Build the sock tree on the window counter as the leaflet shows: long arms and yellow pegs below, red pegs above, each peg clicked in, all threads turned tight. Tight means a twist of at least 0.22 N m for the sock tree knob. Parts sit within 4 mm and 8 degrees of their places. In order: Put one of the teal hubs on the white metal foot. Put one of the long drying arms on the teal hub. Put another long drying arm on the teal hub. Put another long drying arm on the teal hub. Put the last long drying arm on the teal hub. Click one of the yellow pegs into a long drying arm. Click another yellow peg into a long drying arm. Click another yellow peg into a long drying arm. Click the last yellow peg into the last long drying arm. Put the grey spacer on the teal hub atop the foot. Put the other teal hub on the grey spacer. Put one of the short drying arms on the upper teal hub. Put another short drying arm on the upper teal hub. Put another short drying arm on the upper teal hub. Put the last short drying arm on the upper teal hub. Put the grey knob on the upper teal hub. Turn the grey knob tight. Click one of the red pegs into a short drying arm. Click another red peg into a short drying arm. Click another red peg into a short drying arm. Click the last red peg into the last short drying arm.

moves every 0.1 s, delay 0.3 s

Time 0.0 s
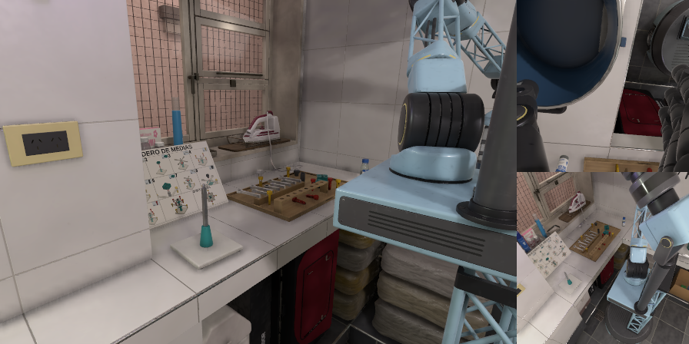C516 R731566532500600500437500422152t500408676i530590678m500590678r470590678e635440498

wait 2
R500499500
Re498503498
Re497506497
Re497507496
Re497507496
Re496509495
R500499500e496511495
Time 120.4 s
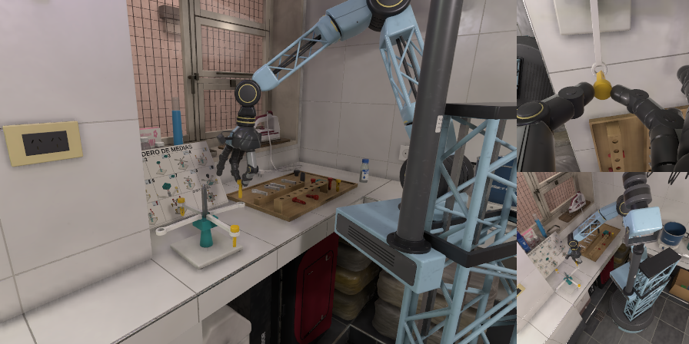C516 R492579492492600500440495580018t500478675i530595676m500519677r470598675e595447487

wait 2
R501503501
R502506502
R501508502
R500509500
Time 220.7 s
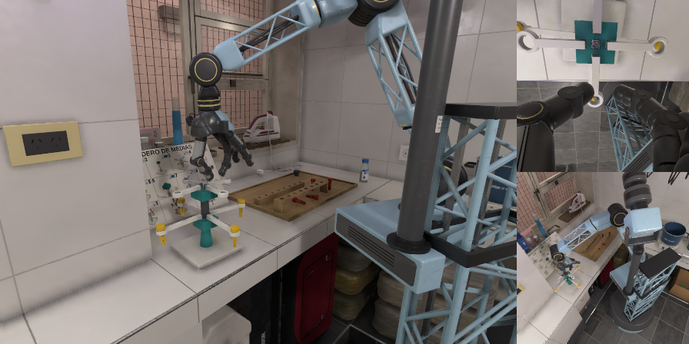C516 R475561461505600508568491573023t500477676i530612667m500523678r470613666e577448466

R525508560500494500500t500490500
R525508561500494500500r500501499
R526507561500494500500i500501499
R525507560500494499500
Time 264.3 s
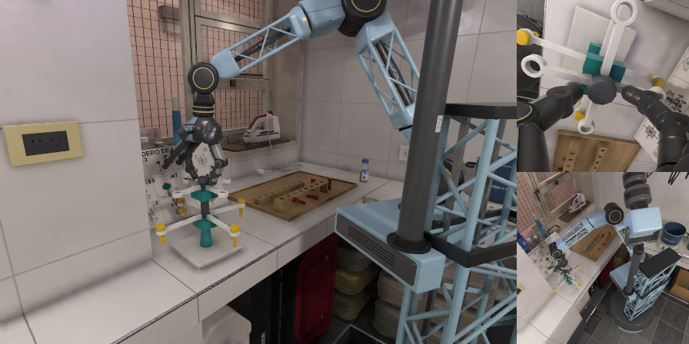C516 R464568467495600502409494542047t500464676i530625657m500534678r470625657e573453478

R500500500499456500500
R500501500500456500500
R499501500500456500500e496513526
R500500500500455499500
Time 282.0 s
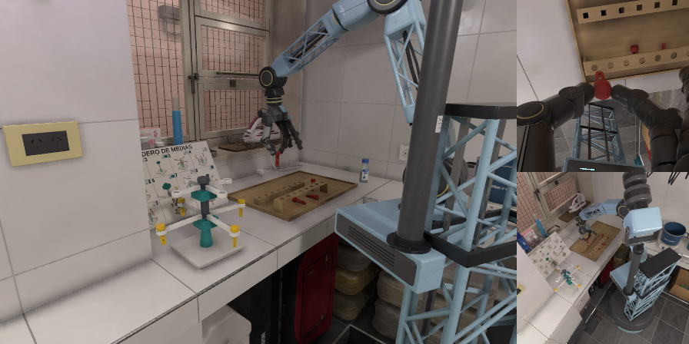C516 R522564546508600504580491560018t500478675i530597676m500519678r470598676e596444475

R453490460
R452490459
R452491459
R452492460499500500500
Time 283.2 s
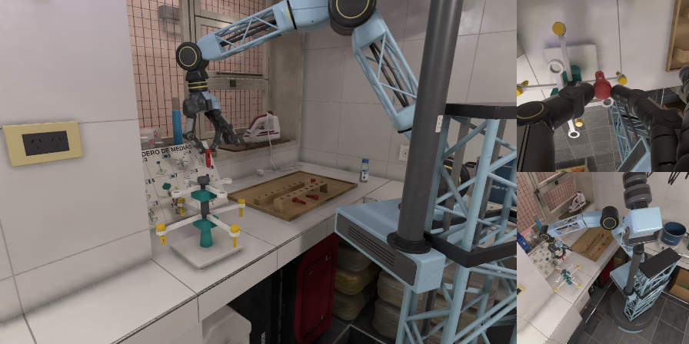C516 R461551493511599503579490560018t500478675i530597676m500519678r470598676e566455469

R492512494
R499508500
hold
hold
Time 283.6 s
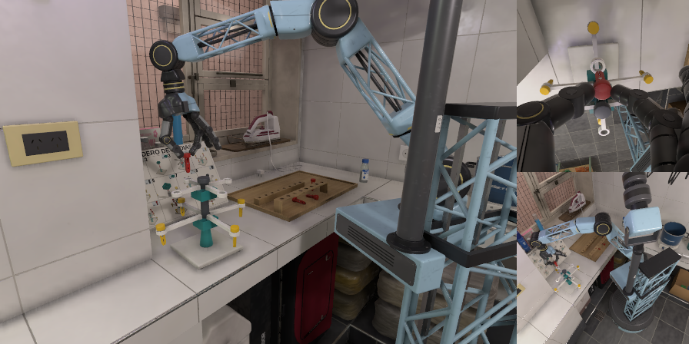C516 R448553483511599503579489560018t500478675i530597676m500519678r470598676e554462467

hold
hold
hold
R501500501
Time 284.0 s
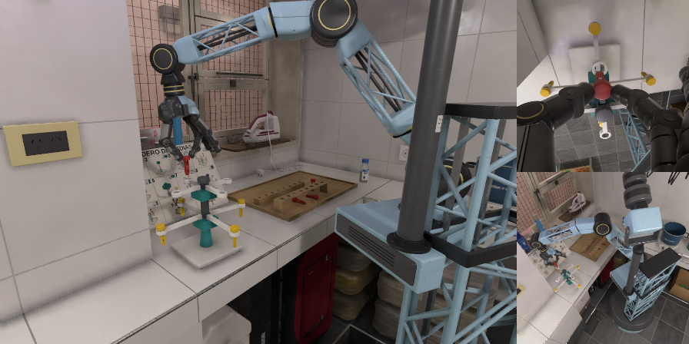C516 R448555483511599503579490560018t500478675i530597676m500519678r470598676e553462467

hold
hold
R501499500
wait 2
R500504500
R501508501
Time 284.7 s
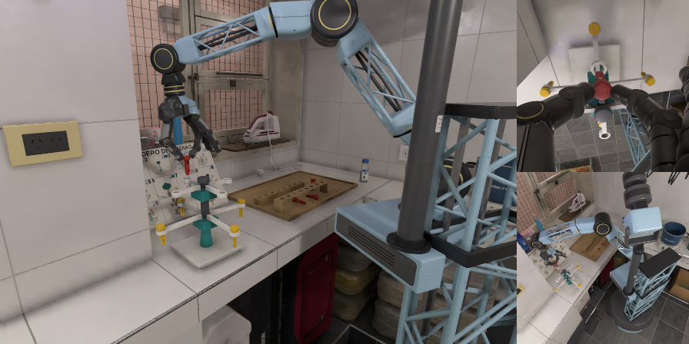C516 R448554483511599503579490560018t500478675i530597676m500519678r470598676e553462467

R501510501
R501509500
R501509500
R501510500
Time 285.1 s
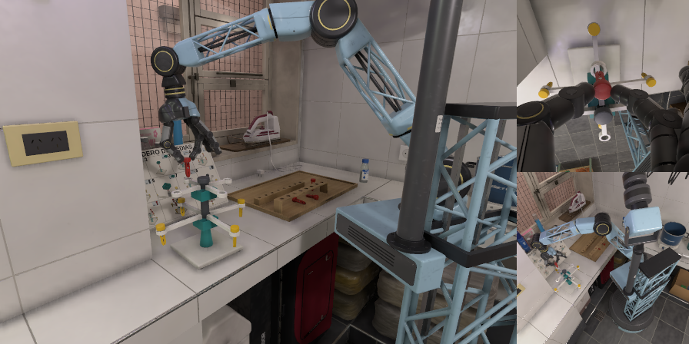C516 R449557483511599503579490560018t500478675i530597676m500519678r470598676e553462467

R500511500
R500512499500500499500
R500512499
R501512500
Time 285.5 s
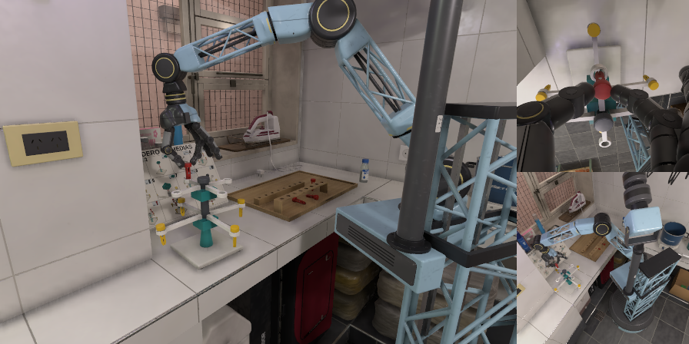C516 R449561483511599503579490560018t500478675i530597676m500519678r470598676e553463467

R501513500499500500500
R501512500
R501515500e497504505
R501517499
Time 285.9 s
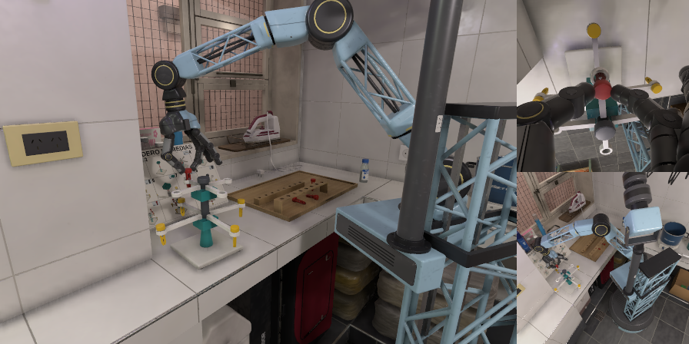C516 R449566483512599503579489560018t500479675i530597676m500520678r470598676e551464467

R501514499
R501511498
hold
R501507499
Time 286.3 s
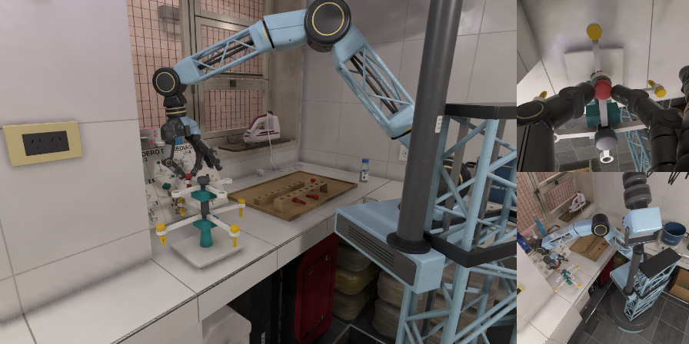C516 R449570483512599502579489560018t500479675i530597676m500520677r470598676e550465469

hold
hold
hold
R501505499501500500500
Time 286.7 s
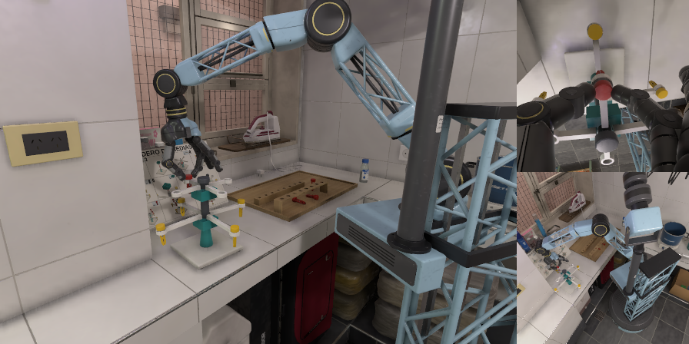C516 R449571483511599502579490560018t500479674i530597676m500520677r470598676e550465469

R501502499502500501500
R502500499502500502500
R502498499
R501498499501500501500
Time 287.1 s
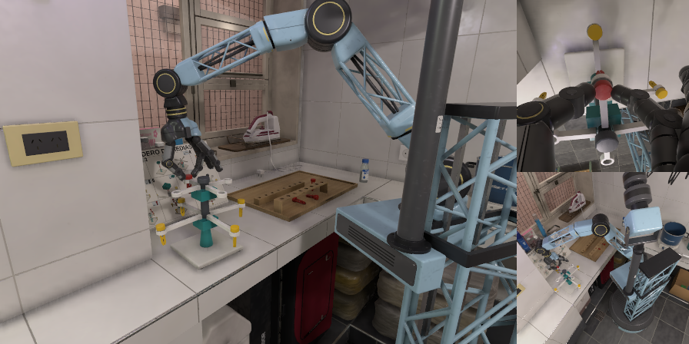C516 R449571483511599503580489560018t500479674i530597676m500520677r470598676e550465468

hold
hold
hold
R500501500499500499500t500508497m500485495
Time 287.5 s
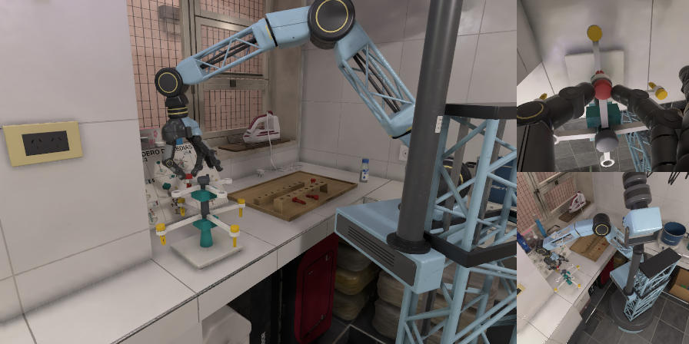C516 R449570483509599505580490560018t500479675i530597676m500520677r470598676e552463467

R500502500498500498500t500501500m500499500
Rt500499500m500501500
hold
Rt500499500
R501500500t500499500m500500499
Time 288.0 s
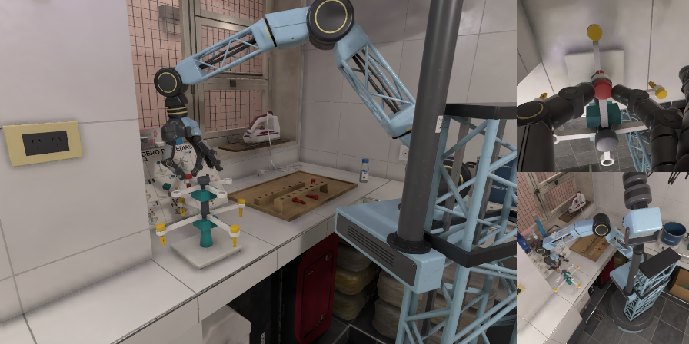C516 R449570483510599504580490560019t500478675i530597676m500520678r470598676e551464468

R501494500t500495500i500502499m500504500r500502499
R502486502t500492500i500514492m500507500r500514492
R508476508i500517490r500517490
R517472517500499500500t500497501i500516490m500502501r500516490
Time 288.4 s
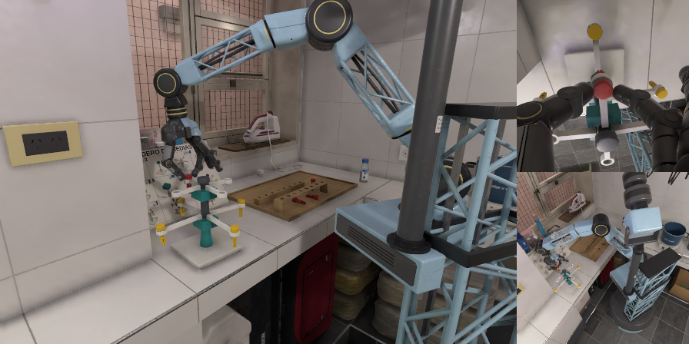C516 R449571483510599504580489560023t500476675i530597676m500522678r470598676e551464468

R530481529500498500500t500498501i500513491m500502501r500512491
R541496539499498500500i500510492m500501500r500508493
R545505544499498500500i500507494
R546507545500497500500i500505496r500509492
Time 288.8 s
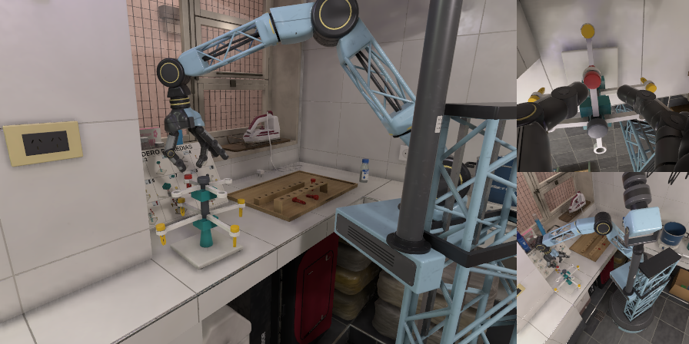C516 R453562486510599504579489560035t500470675i530613667m500528678r470613667e556461468

R545508544500497500500i500505496r500508493
R545508544500498500500
R545509544500498500500r500505496
R546509544501497500500r500505496
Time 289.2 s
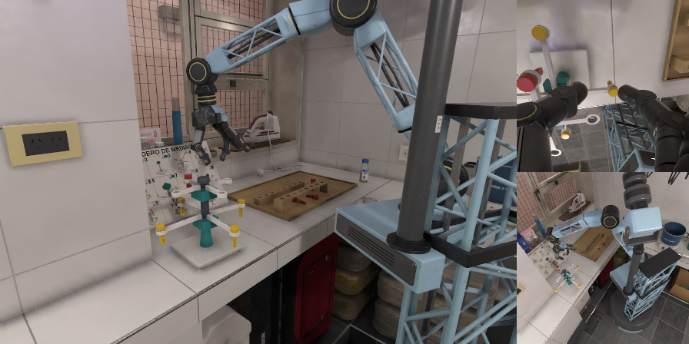C516 R471562504509599504577491563037t500469676i530621660m500529678r470617664e569453472

R545510544501497500500i500502498
R545510544500498501500r500501499
R545512543500498500500
R545512543500498500500i500503497
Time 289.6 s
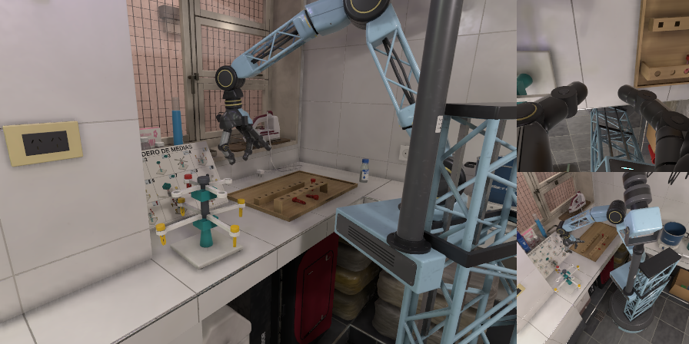C516 R490566523509600504574491566037t500469676i530623659m500529678r470624658e580449475

R544513543500498500500r500502498e515498514
R545514543501497500500e514500516
R545515543501497500500
R544516542500498501500
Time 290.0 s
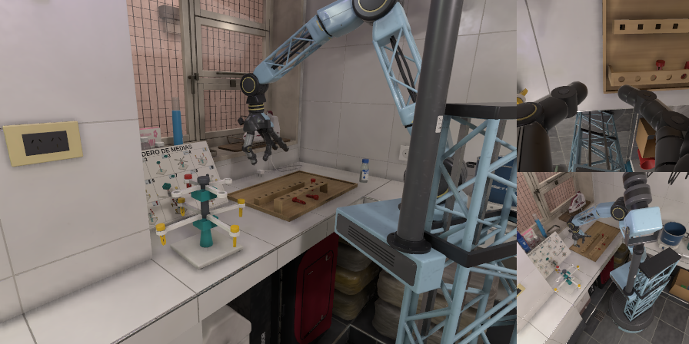C516 R509571541507600504572492569037t500469676i530623659m500529678r470623658e587447479

R544517543500498501500
R544518543501498500500
R543518542501498500500
R543519542501498500500
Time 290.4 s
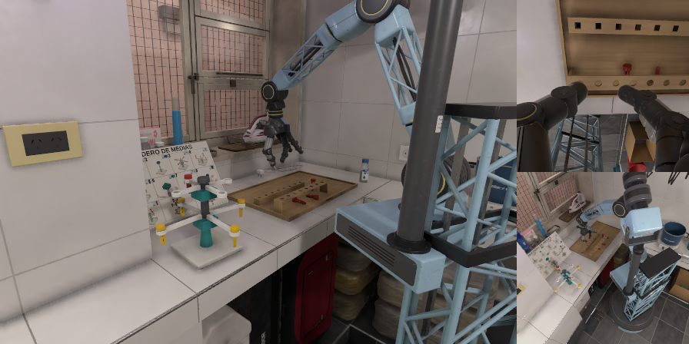C516 R528578560506600504569493572037t500469676i530622659m500529678r470623659e593448487

R544519543501497500500
R544519542501497500500
R543518542501498501500
R543519541500498501500
